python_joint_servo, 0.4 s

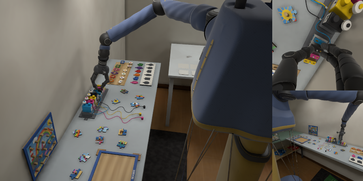R joints 86 58 -115 88 -50 -1 93, 791 -497 892, 17 10 -98, 88 44 20, 19, tips 0 -22 177, 15 19 178, -15 20 178. Torso joints 873. Base. Camera 265 1012 1842, 14 -84 -53, -99 -17 1
arm.servo_j([1.496, 1.014, -2.000, 1.528, -0.879, -0.017, 1.618])
arm.gripper.move(0.019)
arm.move_thumb(0.000, -0.022, 0.177)
arm.move_index(0.015, 0.019, 0.178)
arm.move_middle(-0.015, 0.020, 0.178)
torso.move(0.873)
base.move(0.000, 0.000, 0.000)

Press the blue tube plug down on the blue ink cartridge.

arm.servo_j([1.479, 1.007, -2.001, 1.512, -0.873, -0.013, 1.613])
arm.move_thumb(0.000, -0.021, 0.177)
